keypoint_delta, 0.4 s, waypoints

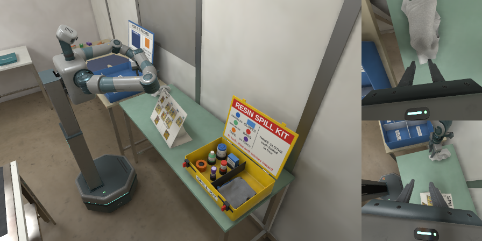R -333 865 1633, -8 91 42, 98 0 18, 50. L -326 1189 1949, -1 100 0, 56 0 -83, 43. Base. Camera 2094, -2 63 78, 100 4 0

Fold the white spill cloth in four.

R500500500 L500532499501500502501500501 B500500500
